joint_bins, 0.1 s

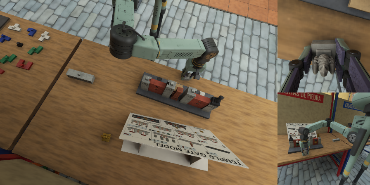R joints -13 103 -97 110 -80 79 106, 409 435 22, 0 0 -100, 25 -97 0, 35. Torso joints 616. Base. Camera 891 274 761, -36 -8 -93, -34 94 5

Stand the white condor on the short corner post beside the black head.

130 129 130 129 129 129 118 54 128 128 128 128
